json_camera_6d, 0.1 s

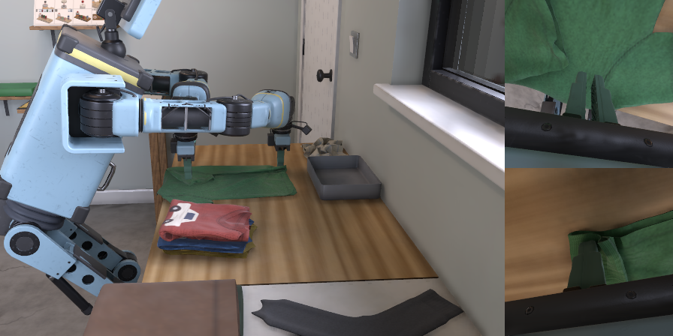R 94 -6 1643, 0 93 36, 6 36 -93, 0. L -190 17 1455, -2 87 50, 6 50 -87, 8. Base. Camera 602, 0 -93 -36
{"right": {"position": [0.094, -0.006, 1.643], "rotation": [0.998, -0.018, 0.056, 0.059, 0.360, -0.931], "gripper": 0.000}, "left": {"position": [-0.190, 0.017, 1.455], "rotation": [0.998, -0.017, 0.065, 0.065, 0.496, -0.866], "gripper": 0.008}, "base": [0.000, 0.000, 0.000]}

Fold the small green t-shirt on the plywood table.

{"right": {"position": [0.093, -0.007, 1.650], "rotation": [0.998, -0.016, 0.057, 0.059, 0.362, -0.930], "gripper": 0.000}, "left": {"position": [-0.190, 0.017, 1.455], "rotation": [0.998, -0.017, 0.065, 0.065, 0.498, -0.865], "gripper": 0.009}, "base": [0.000, 0.000, 0.000]}
